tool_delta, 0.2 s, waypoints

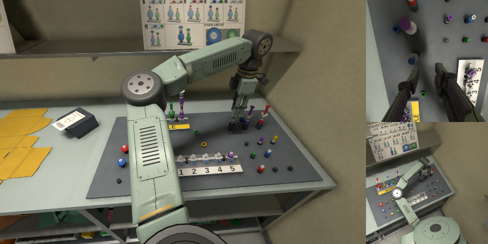R 216 377 490, 0 100 -1, 5 -1 -100, 31. Base. Camera 535, 0 67 74, 100 0 0

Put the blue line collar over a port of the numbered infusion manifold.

R518451483501500502500 B500500500
